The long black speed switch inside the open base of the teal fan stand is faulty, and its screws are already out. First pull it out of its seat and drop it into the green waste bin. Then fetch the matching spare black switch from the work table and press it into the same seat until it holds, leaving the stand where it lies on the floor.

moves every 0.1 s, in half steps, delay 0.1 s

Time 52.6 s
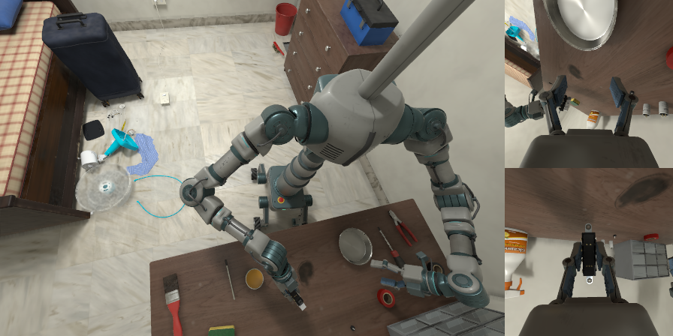C567 R553691207541570442581500558023e468657290 L634686223450587506556537426073e702656286

R496500499506504500500
hold
hold
hold
B499498499
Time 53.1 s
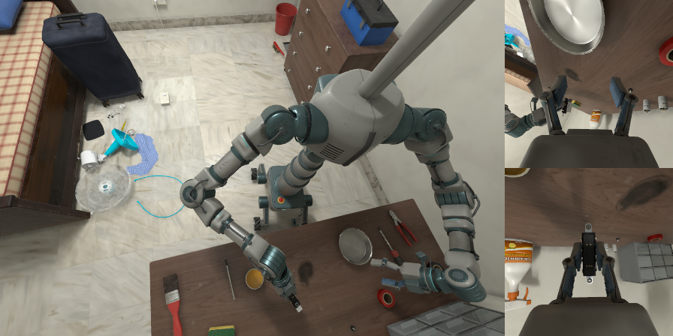C567 R552692206540574446583495556023e468657288 L636687222453588502554531422073e703657288

B497494495
B495488490
B492482485
B489476479
B485470474
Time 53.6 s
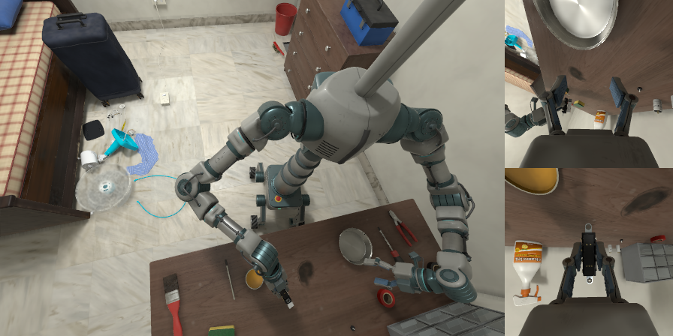C567 R542692210538574445585496553023e462657294 L627688223452588504551531420073e697657286

B483465469
B480460465
B478456461
B475452457
L499496504 B473448453
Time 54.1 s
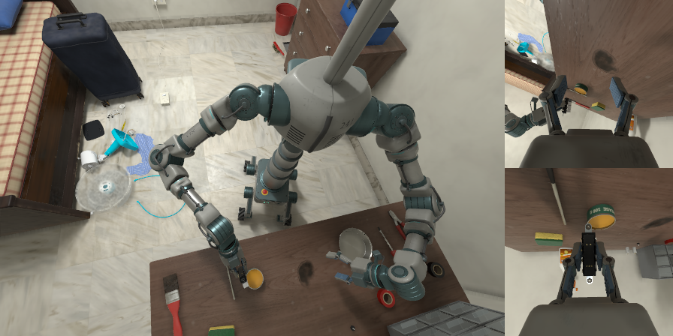C567 R503692227531574440591495541023e437657319 L589688229453588510540531414073e669657283

B471445450
B469442448
B468439446
R499496504 B467437444
B466436442
